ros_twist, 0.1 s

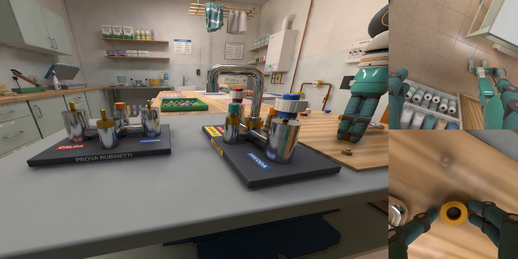R 266 -547 886, 0 3 -100, -16 99 3, 45, tips 0 -32 146, 12 30 147, -12 30 146. L 301 380 1116, 0 0 -100, 0 -100 0, 126, tips 0 75 145, 12 -74 147, -12 -74 147. Base. Head -30 20. Camera 184 -47 1010, 81 -47 -34, -50 -87 0

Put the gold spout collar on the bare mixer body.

right_twist: {linear: {x: 0.000, y: 0.000, z: 0.000}, angular: {x: 0.00, y: 0.00, z: 0.00}}
right_gripper: {position: 0.034}
right_thumb: {thumb_x: 0.000, thumb_y: 0.000, thumb_z: 0.000}
right_index: {index_x: 0.000, index_y: 0.000, index_z: 0.000}
right_middle: {middle_x: 0.000, middle_y: 0.000, middle_z: 0.000}
left_twist: {linear: {x: 0.000, y: 0.000, z: 0.000}, angular: {x: 0.00, y: 0.00, z: 0.00}}
left_gripper: {position: 0.126}
left_thumb: {thumb_x: 0.000, thumb_y: 0.000, thumb_z: 0.000}
left_index: {index_x: 0.000, index_y: 0.000, index_z: 0.000}
left_middle: {middle_x: 0.000, middle_y: 0.000, middle_z: 0.000}
cmd_vel: {linear: {x: 0.000, y: 0.000}, angular: {z: 0.00}}
head: {pan: 0.00, tilt: 0.00}
